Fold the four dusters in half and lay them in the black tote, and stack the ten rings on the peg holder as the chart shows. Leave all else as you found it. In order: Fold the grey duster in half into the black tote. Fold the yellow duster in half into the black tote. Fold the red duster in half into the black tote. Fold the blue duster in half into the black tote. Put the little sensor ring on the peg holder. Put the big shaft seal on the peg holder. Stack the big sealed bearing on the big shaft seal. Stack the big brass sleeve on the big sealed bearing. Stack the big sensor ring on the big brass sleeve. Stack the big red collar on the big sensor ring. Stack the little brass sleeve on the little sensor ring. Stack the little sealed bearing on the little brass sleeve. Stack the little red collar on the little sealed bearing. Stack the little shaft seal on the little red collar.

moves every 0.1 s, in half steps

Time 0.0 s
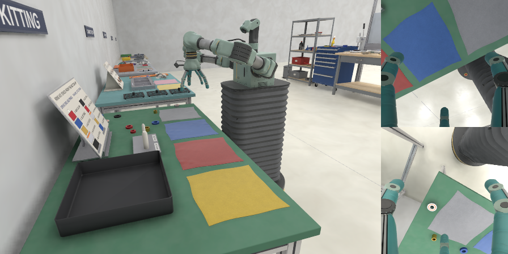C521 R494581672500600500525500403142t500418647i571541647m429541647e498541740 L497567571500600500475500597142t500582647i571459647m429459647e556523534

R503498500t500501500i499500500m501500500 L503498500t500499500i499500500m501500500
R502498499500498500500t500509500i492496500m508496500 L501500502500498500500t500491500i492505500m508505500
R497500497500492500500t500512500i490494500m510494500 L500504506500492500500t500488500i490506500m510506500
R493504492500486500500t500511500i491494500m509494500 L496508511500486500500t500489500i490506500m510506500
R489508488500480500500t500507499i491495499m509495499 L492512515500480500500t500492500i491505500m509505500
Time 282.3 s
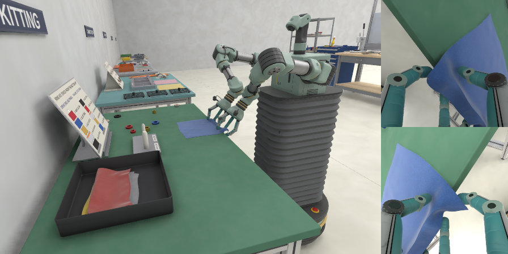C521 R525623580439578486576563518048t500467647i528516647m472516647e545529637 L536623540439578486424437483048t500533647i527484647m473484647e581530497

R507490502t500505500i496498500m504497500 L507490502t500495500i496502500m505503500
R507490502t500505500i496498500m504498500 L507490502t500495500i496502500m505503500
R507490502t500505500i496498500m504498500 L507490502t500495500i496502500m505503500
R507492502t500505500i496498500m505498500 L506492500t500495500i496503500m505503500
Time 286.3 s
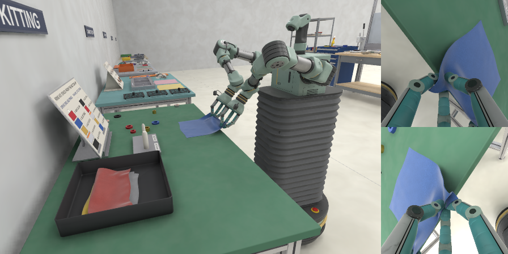C521 R526614580440579487577561517001t500492648i507506648m493506649e547523639 L536614541441579487423439482000t500508648i506494648m495496649e584524496

R490464498502500496500 L490464498502500496500
R490464498502500496500e509474513 L489464499502500496500
R487460498500500494500e511474512 L487460498500500494500
R487458498500500494500 L487458498500500494500
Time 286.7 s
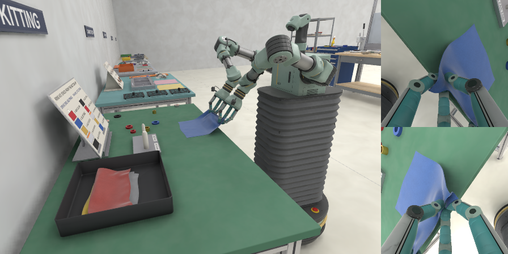C521 R524608579443581487579559518001t500492648i507506648m493506648e549518642 L534608540443581487421442482000t500508648i506494648m495496649e587519495

R486456499500500494500 L487456498
R486458499502500496500 L487458498502500496500
R487462498502500496500 L487462498502500496500
R489468496 L489468499502500496500
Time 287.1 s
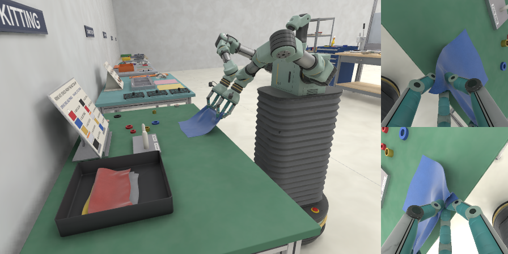C521 R521601579445583488581556518001t500492648i507506648m493506648e551513644 L531601540446583488419444481000t500508648i506494648m495496649e590514494

R493476498500500497500 L493476498
R494480500 L494480500500500497500
hold
hold
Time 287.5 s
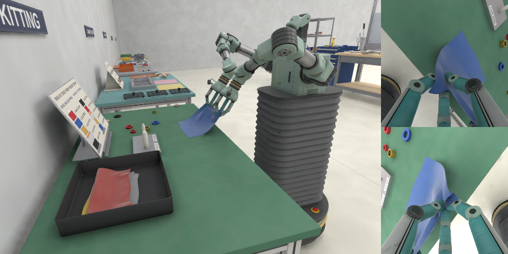C521 R520598578446583488581555518001t500492648i507506648m493506648e552512645 L530598539447584488418446481000t500508648i506494648m495496649e591512494

hold
R501490502 L500490500
R498482501500500497500 L497482500
R494470502 L493468501500500497500
R491460502502498496500 L490460501e509478508
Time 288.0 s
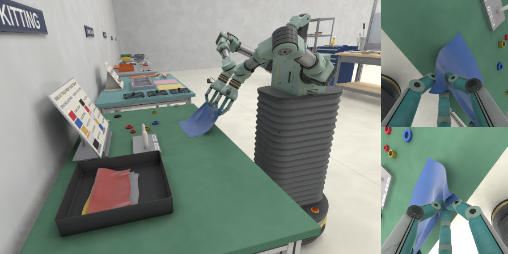C521 R519596578447584488582554518001t500492648i507506648m493506648e552510646 L529596539447584488418446481000t500508648i506494648m495496649e592511494

R489448502502498496500 L486448502500500497500
R486440502500500494500e516472510 L484440500500500497500
R484436500500500494500 L483434502500500494500
R484432500500500494500 L484432500500500494500
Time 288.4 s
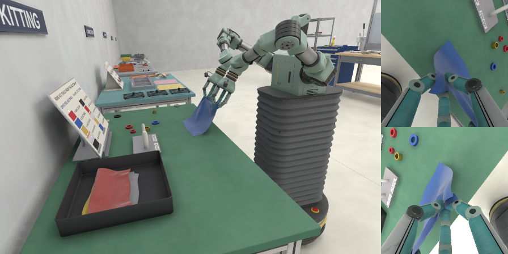C521 R516586579450586488584551519001t500492648i507506648m493506648e556505649 L526586539450586489417448481000t500508648i506494648m495496649e595505495

R487430501502500496500 L484432500500500494500
R487430501502500496500 L487430498
R489428499502500496500 L489428499502500496500
R490428498500500494500 L490426498502500496500
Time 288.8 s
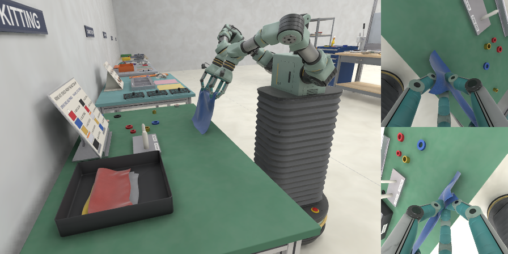C521 R513573579453587489585548519001t500492648i507506648m493506648e559500650 L523573539452587489415451481000t500508648i506494648m495496649e598500497

R492426499502500496500 L490426498502500496500
R492426499502500496500 L492426499500500497500
R490426498502500496500 L492426499499500496500
R490426498 L493426498500500494500
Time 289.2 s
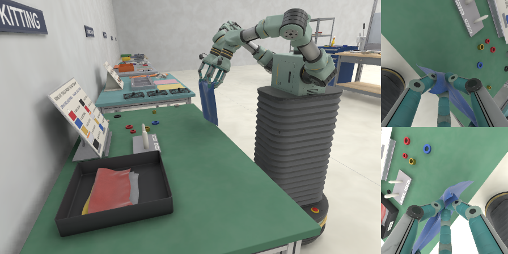C521 R511560578456589490587546520001t500492648i507506648m493506648e562496650 L521560539455588489414453481000t500508648i506494648m495496649e600496499

R490426498502500496500 L490426498
R493428498 L490428498502500496500
R494436500502500496500 L493434498
R494444500500500497500 L496444498500500497500
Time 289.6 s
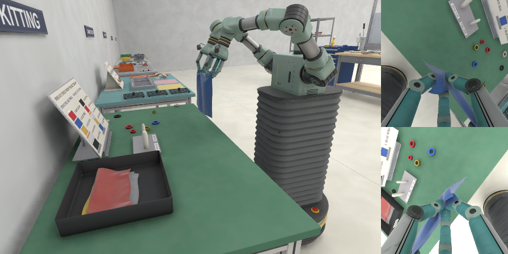C521 R510547578458590491588543520001t500492648i507506648m493506648e565492647 L519547538457590490412456480000t500508648i506494648m495496649e602492503

R496456501 L497456500
R497468500 L497468500
R500482500500500500500 L498482501
hold
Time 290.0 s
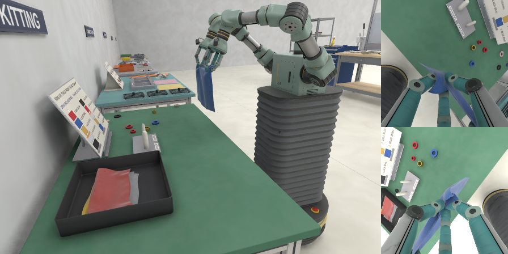C521 R509541577459591491588542520001t500492648i507506648m493506648e567490645 L518541538458590490412457480000t500508648i506494648m495496649e602490505

L503496500
hold
L503498500502500499500
hold
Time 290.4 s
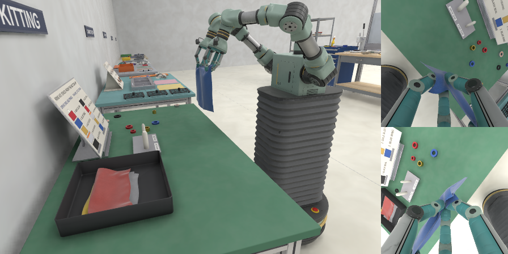C521 R509541577459591491588542520001t500492648i507506648m493506648e567490645 L518540538458590490412457480000t500508648i506494648m495496649e602490505

L503498500
hold
hold
hold
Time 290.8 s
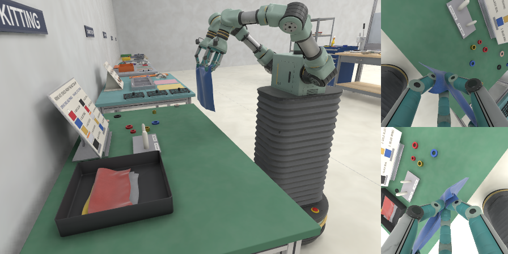C521 R509541577459591491588542520001t500492648i507506648m493506648e567490645 L518541538459591491412458480000t500508648i506494648m495496649e602490505

hold
B501502500
B504507500
B507513500
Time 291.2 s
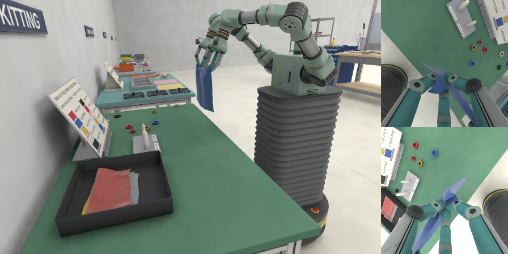C521 R508541577459591490588542520001t500492648i507506648m493506648e566490644 L518540538458590491412457480000t500508648i506494648m495496649e602490504

L500500494500500500500 B511520500
R501498492502500499500 B515527500
B518533499
B521539499
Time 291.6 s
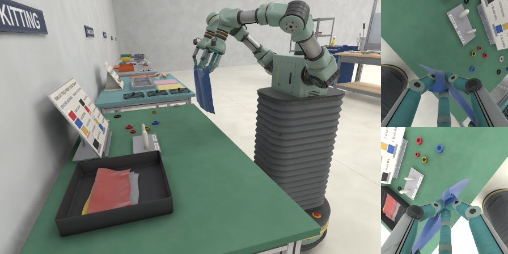C521 R505541565459591491589542520001t500492648i507506648m493506648e563490631 L514541525458590491412457480000t500508648i506494648m495496649e598490492

B524544500
R504496499 B526549500
L503498497 B528553499
B531557499
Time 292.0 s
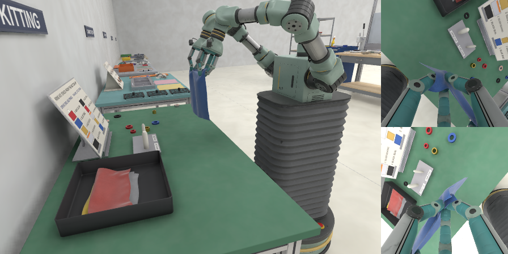C521 R499541542459591491589542520001t500492648i507506648m493506648e557490609 L508540503458590491412457481000t500508648i506494648m495496649e592490469

B533559499
B534561499
B534563500
B534564500
